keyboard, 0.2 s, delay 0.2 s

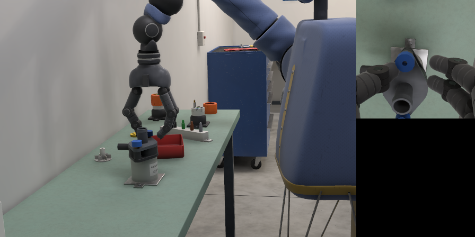R -83 306 1339, -1 100 -1, 98 1 -20, 38, tips 0 -34 177, 15 27 177, -15 27 178. Base. Camera 435, -1 20 98, 100 4 0

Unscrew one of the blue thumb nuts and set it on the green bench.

> d13 r1 w6 x9 thumb 0 2 -1
